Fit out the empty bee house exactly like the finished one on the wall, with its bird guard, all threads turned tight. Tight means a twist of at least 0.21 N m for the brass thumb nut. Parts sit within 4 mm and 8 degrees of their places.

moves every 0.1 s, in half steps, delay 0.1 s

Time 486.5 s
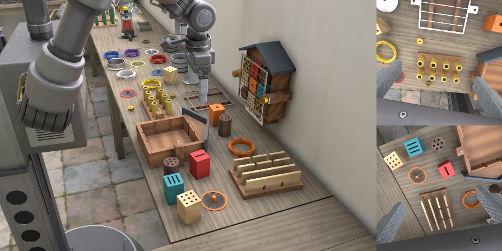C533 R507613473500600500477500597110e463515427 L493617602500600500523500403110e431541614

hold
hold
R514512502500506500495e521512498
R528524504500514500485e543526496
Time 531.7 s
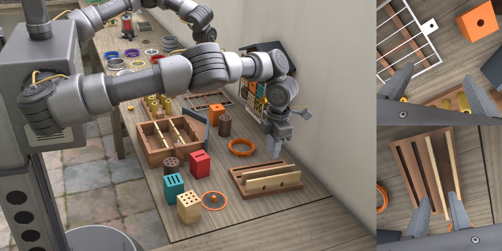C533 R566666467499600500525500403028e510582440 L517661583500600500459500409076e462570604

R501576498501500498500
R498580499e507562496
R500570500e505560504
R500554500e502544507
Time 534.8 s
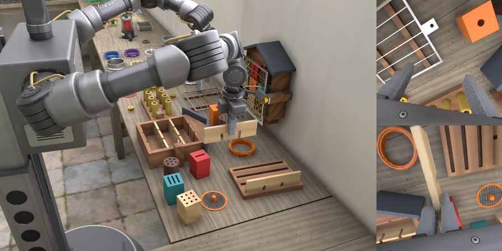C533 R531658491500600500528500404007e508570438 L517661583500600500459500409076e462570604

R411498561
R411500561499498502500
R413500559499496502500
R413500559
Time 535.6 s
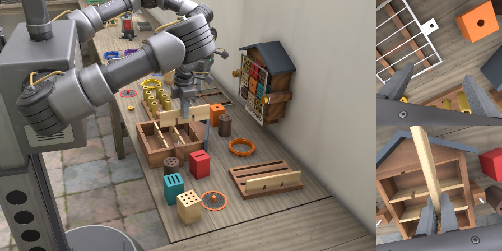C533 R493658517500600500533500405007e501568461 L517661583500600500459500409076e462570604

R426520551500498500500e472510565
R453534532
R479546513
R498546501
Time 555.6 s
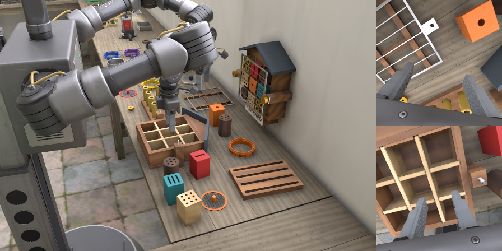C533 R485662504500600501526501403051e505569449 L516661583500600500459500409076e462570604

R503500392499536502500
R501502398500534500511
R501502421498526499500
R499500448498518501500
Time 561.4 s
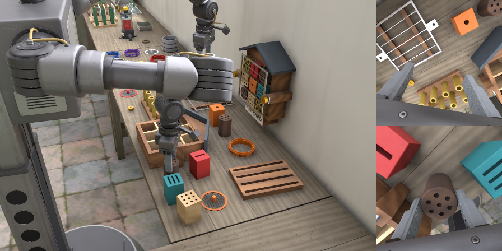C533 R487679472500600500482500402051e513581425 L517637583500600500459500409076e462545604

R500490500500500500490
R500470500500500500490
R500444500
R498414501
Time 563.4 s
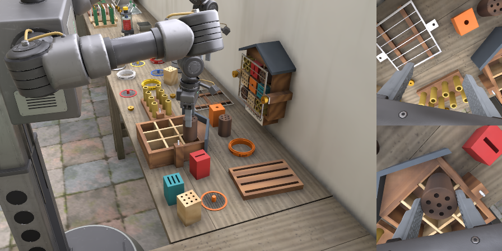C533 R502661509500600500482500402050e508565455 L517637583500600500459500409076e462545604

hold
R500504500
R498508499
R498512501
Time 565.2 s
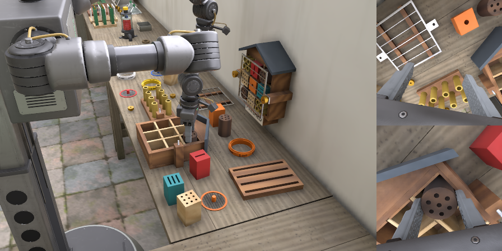C533 R502677509500600500482500402050e508577457 L517637583500600500459500409076e462545604

hold
R500498500 L501502498
R500480500 L507510485500498500500
R501458498 L516518469500496500500
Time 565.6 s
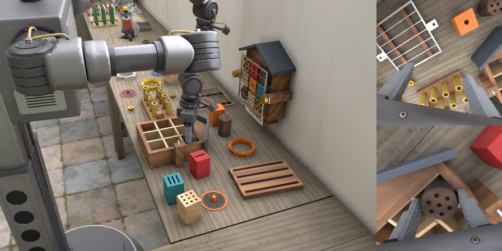C533 R502676509500600500482500402056e508576457 L517637583500600500459500409076e463546603

R510436488500504500500 L524532447500494500500
R523424473500512500505e508440467 L533544431500492500500
R545446449500522500500 L538550422500490500500
R564476432500532500510 L539552418500490500500
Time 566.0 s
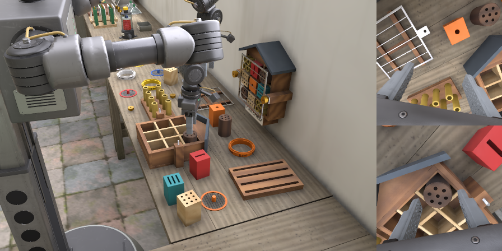C533 R505663506500600500476500403056e510566449 L523645571500600500464500407076e472553592

R574496422500536500500 L539552418501490498500
R574500422500536500504 L539552420501490498500
R572500421500536500500 L538552422501490498500e532546414
R574498422500536500504 L538554424500490500500e530548409
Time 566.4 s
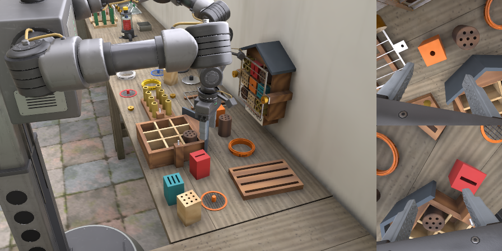C533 R521662489500600500451500413070e512566433 L531656554500600500471500404076e480564575

R571500423498536499500 L532558436500492500500
R568500427498534499500 L523566451501494498500
R552500447500526500500e500498466 L513558477
R536498465500518500500 L504544495
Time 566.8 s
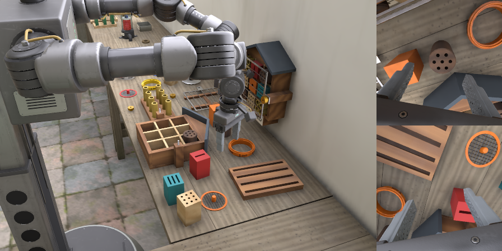C533 R536662473500600500431500428074e513567423 L537669541500600500476500403076e483576560

R515498484 L499522504
hold
hold
hold
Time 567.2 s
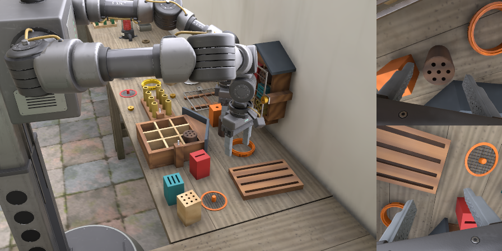C533 R539661470500600500427500431074e513566421 L537673541500600500476500403076e483578560

L501500498500500500487
L500504500
L499508502
L499512502
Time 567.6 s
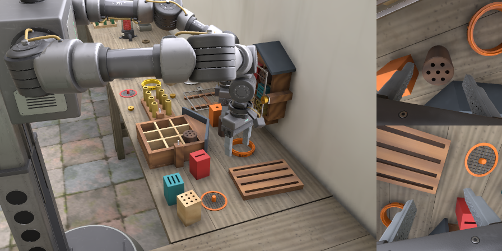C533 R539662470500600500427500431074e513566421 L537674541500600500476500403066e483579559

L500512500499500502500
R500500500500502500500 L500512500
L500510500
L498512499
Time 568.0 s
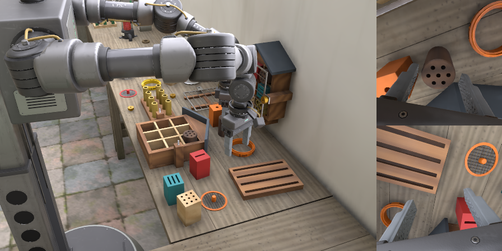C533 R539662470500600500427500432074e513567421 L537677541500600500476500403063e483581558

L498512501
L499510502
L502506501
hold
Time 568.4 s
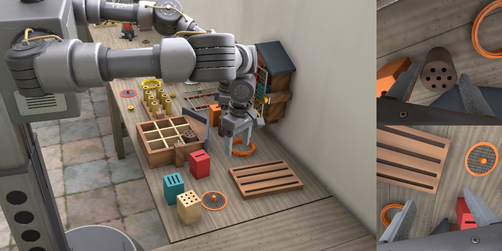C533 R539662470500600500427500432074e513567421 L537679542500600500476500403063e482583557

hold
L498500499
hold
L500500500500500500460
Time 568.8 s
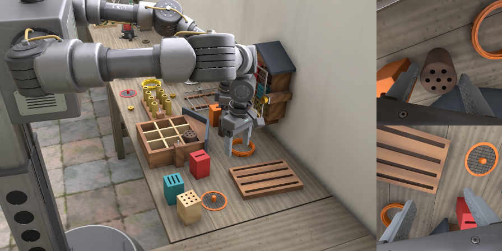C533 R539662470500600500427500432074e513567421 L537679541500600500476500403063e482583557

L500500500500500500460
L500500500500500500460
hold
L500498500500500500490
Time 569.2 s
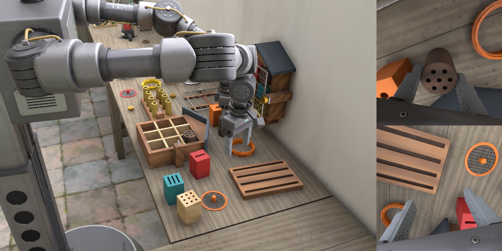C533 R539662470500600500427500432074e513567421 L537679541500600500476500403050e482583557

L498498499500500500490
L498498499500500500490
L500484500
L500462500
L499430502
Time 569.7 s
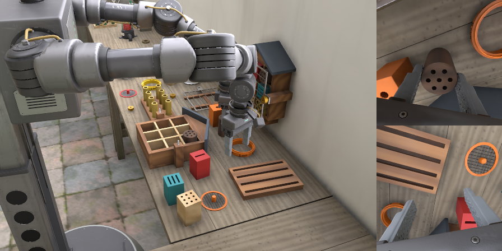C533 R539662470500600500427500432074e513567421 L537677541500600500476500403050e483580558

L498406501
L490392499500502500500
L478394497500506500500
L448420491500514500500
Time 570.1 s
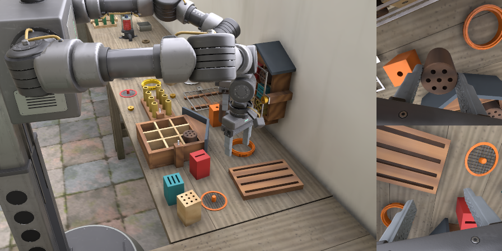C533 R539662470500600500427500432074e513567421 L536657541500600500475500403050e482564566

L415456485499524502500e479446569
L394482483499530502500e477460568
L389494481499530502500e478474558
L387500479499530502500e482484547
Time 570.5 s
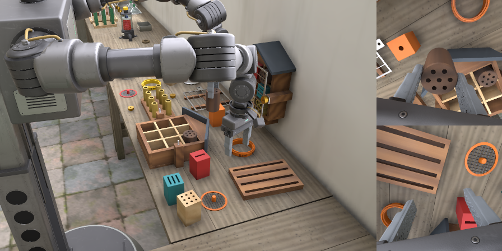C533 R539662470500600500427500432074e513567421 L521648539500600500461500408050e478556577

L385502478499532502500
L387500479499532502500
L385502480499532502500
L387502481499532502500e496492505
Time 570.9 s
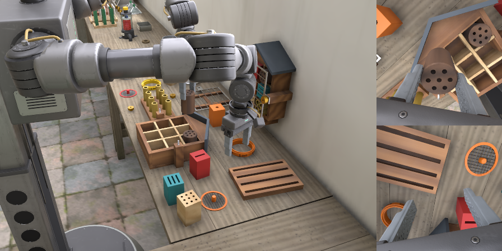C533 R539662470500600500427500432074e513567421 L494648534501600500438500421050e474553586

L389502479499530502500
L390504477500530500500
L396510479500528500500
L423528485501522502500
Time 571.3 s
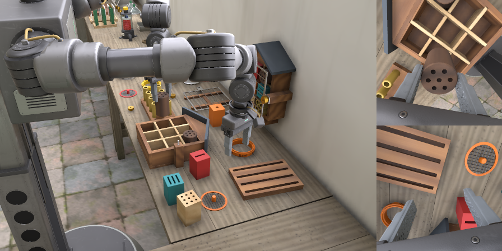C533 R539662470500600500427500432074e513567421 L471649529501600500423501437050e475553583

L456546493501512502500
L484552497499504502500
L496546499
L500530500e504522499
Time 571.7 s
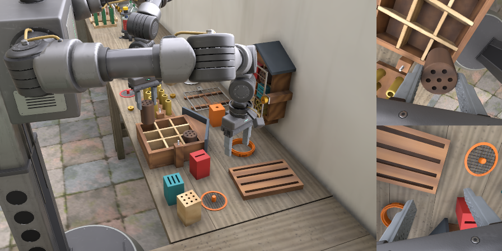C533 R539662470500600500427500432074e513567421 L463658528500600500418500443050e478563580

hold
hold
hold
L499502502
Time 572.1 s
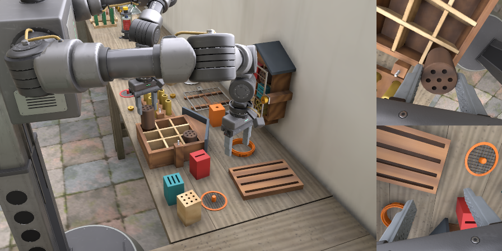C533 R539661470500600500427500432074e513567421 L462661528500600500418500443050e478563579

L499504502
L500510500
L500514500
L500524500
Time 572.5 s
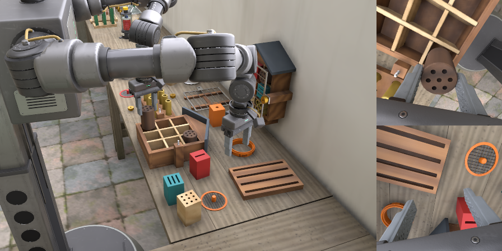C533 R539662470500600500427500432074e513567421 L463662528500600500418500443050e479565579

L500532500
L500544500
L500552500
L498548499
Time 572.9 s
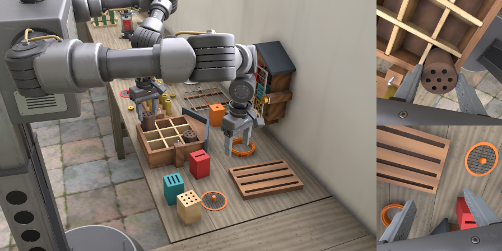C533 R539662470500600500427500432074e513567421 L463670528500600500418500443050e479574579

L498534499
L500516500
hold
hold
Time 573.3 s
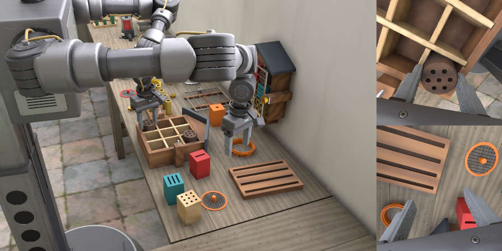C533 R539662470500600500427500432074e513567421 L463677528500600500418500443050e479579579

hold
L500498500500500500510
L500498500500500500506
hold
hold
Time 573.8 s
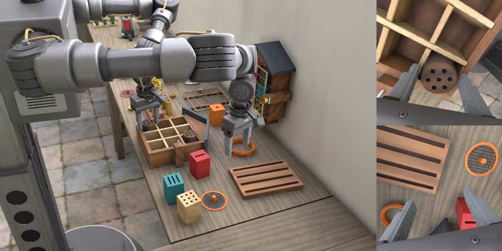C533 R539662470500600500427500432074e513567421 L463676528500600500418500443060e479579579

hold
hold
L500492500
L498474499
L501454511500502500497
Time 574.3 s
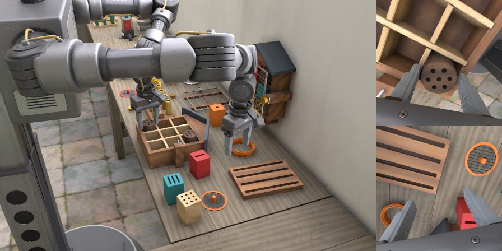C533 R539662470500600500427500432074e513567421 L463675528500600500418500443056e479577579

L503440532500506500500e488436534
L503450559500512500500
L504476585500516500500
L505494600500518500495
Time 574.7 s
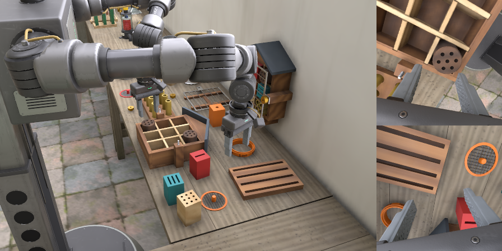C533 R539662470500600500427500432074e513567421 L463665537500600500414500449053e474567592

L507500602500518500500
L506502598500518500497
L507502596502518501500
L504506576502514501500e446498563
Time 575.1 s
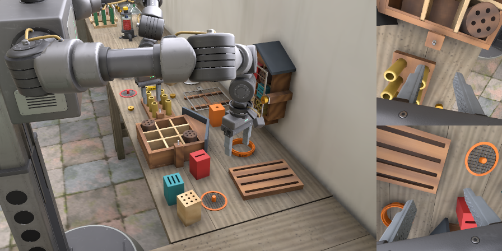C533 R539662470500600500427500432074e513567421 L465665558500600499408500460045e460567614

L503514551500510500500
L503516526
hold
L500502500
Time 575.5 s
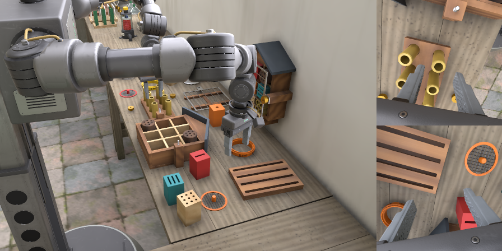C533 R539661470500600500427500432074e513567421 L465667568500600499406500466045e454568620

hold
hold
hold
L500522500500500500491
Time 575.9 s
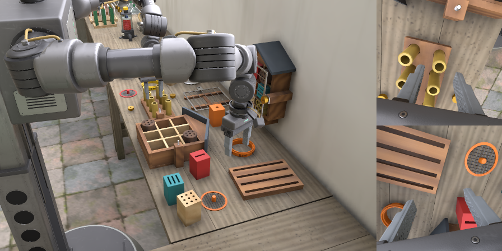C533 R539662470500600500427500432074e513567421 L465667568500600500406500466045e454568620

L500544500
L500550500
L500544500
L500526500
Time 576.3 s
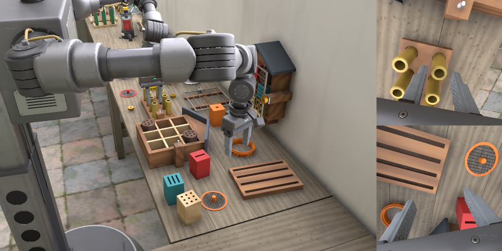C533 R539662470500600500427500432074e513567421 L465676568500600500406500466036e455576619

hold
hold
hold
L500500500
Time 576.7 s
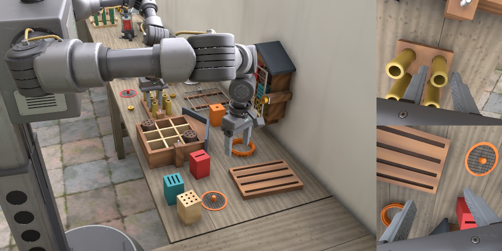C533 R539661470500600500427500432074e513567421 L465678568500600500406500466036e455577619

hold
hold
L500500500502500501464
hold
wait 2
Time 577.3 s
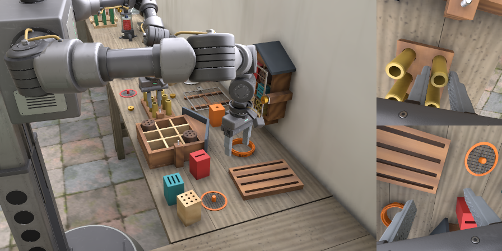C533 R539662470500600500427500432074e513567421 L465678568500600500406500466025e456577619

L498488499
L498468499
L500442500e495448503
Re499498498 L500416500e492426506
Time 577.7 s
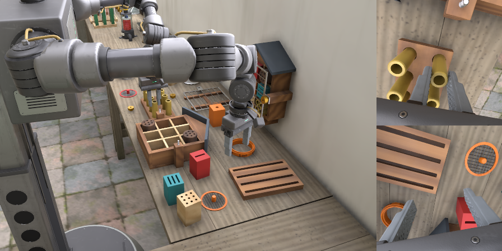C533 R539662470500600500427500432074e513567421 L465673568500600500406500466024e455571619

L504398495e492414500
L515394486e497412491
L530420469e512436472
L557452448e536460448
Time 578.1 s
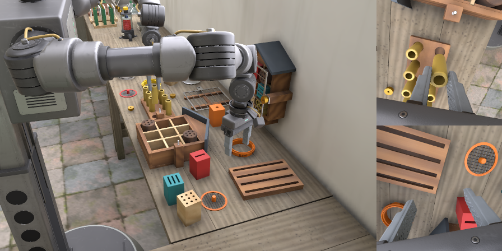C533 R539662470500600500427500432074e513566422 L467653566500600500406500466024e455555617

L577480433e554480431
L583494425e559494424
L581502426e554504424
L575510433e549514427
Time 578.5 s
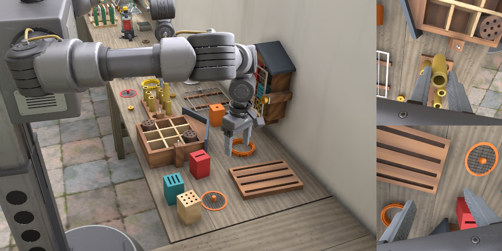C533 R539662470500600500427500432074e513566421 L483649552499600501406499466024e467553601

L557522448e538520443
L532542470e526530464
L514552489
L502546499
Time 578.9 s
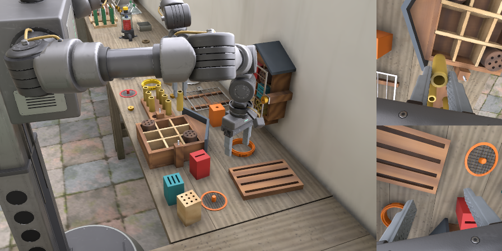C533 R539662470500600500427500432074e513566421 L493655543499600501406500466024e473558592

L499530502
L498514501
hold
hold
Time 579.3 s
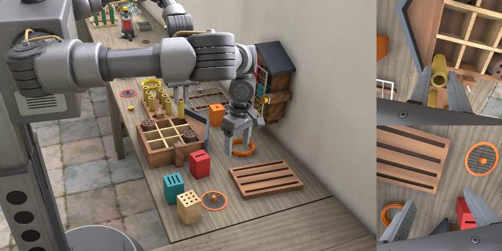C533 R539661470500600500427500432074e513566421 L494661543500600500406500466024e473562592

L500502500
L502506501
L502512501
L500516500
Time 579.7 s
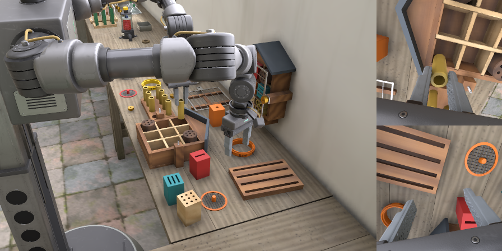C533 R539662470500600500427500432074e513566421 L494661543500600500406500466024e474563591

L500524500
L500532500
L500546500
L500554500
